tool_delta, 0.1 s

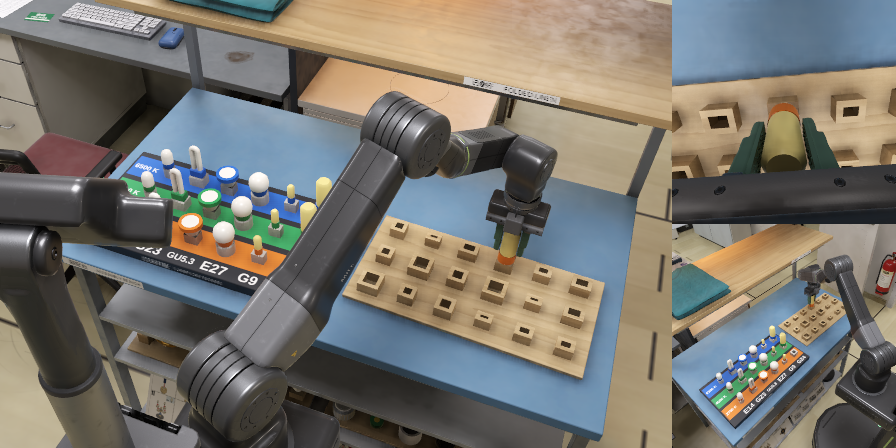R 360 1070 1002, 0 100 0, 91 0 -41, 37. Base. Camera 1997, 1 71 70, 100 -1 0

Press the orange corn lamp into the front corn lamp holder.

R501500500500500500467 B500500500
